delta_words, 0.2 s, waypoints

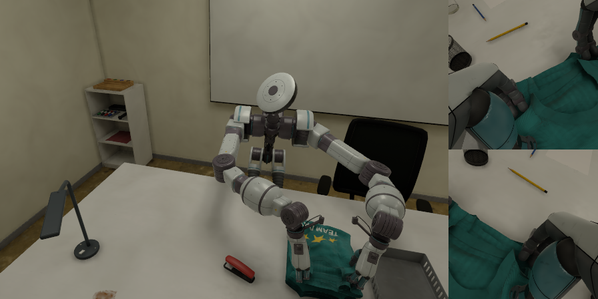R 339 957 736, 25 92 30, -15 34 -93, 45, tips 21 26 153, 30 91 154, 6 91 154. L 530 953 714, -7 92 38, 33 -34 88, 44, tips 21 -26 153, 30 -90 155, 6 -91 154. Base. Camera 1051, 1 49 87, 100 -1 0

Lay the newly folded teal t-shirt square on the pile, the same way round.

R right 0 close 8t500507499i500495500m500497500 L right 0 close 8t501493500i500504500m500502499 B500500500
